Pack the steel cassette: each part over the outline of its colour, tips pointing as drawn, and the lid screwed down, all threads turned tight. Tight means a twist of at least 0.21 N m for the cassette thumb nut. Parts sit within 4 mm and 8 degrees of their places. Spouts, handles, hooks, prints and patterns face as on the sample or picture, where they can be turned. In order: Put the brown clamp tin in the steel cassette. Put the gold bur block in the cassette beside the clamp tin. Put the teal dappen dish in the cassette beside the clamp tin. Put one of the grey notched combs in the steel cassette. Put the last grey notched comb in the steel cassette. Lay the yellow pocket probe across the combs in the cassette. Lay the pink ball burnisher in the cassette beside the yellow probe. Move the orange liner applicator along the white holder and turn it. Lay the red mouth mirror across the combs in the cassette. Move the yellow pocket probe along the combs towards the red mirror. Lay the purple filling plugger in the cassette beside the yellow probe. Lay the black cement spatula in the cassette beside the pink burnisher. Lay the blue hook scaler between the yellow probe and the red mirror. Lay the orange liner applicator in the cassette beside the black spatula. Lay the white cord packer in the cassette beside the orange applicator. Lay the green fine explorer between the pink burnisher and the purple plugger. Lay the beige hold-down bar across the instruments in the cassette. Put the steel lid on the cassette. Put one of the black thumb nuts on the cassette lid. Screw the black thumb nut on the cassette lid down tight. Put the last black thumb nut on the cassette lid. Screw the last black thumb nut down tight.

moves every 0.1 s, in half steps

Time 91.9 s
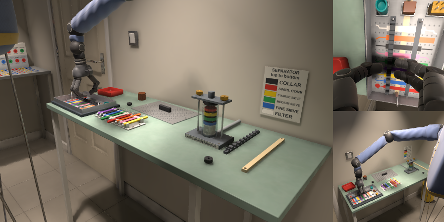C518 R391585597509599507432511428027t500475658i515524660m485524660e462454532

R580474475498484500500
R605490469498480500500e591474464
R619498463498478502500
R619496465498476502500
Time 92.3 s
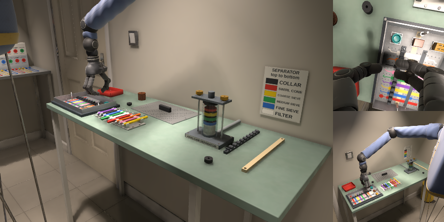C518 R411582591507600507443510419028t500474658i515525660m485524660e481448524

R619496465498476500500
R617496463498476500500
R617498463498476500500e588480438
R619498463498478500500e578478441
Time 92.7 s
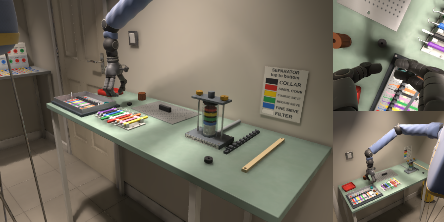C518 R437582584505600507459509409029t500474658i515525660m485524660e501444511

R619496465498478500500e578480435
R617496463498476502500e573484434
R619498463498476500500e567484434
R617496465500478500500e561486435
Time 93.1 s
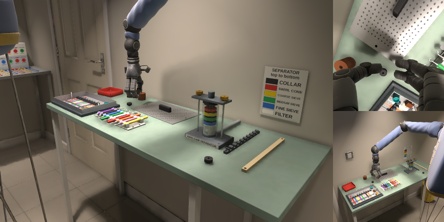C518 R463582577503600507475507403029t500474658i515525660m485524660e517439497

R617496461498478500500e559488431
R616496459498476500500e555488432
R614498454498476500500e551488432
R609498446498476500500e549490430
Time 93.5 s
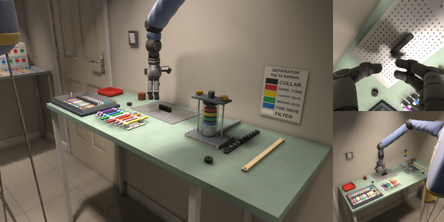C518 R489582568501600506492506400029t500474658i515525660m485524660e530436482

R606494438500476500500e547484429
R601498429498476498500e546492421
R594496424500476498500e549514408
R590498416498476500500
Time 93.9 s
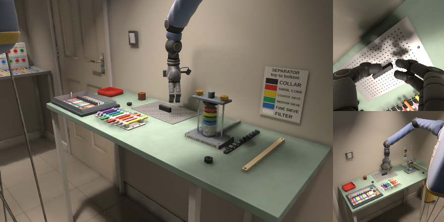C518 R511582554501600505511505401029t500474658i515525660m485524660e541434464

R587496408498478500500
R581494407498478500500
R576498403498476498500
R576496403498476498500e528508403
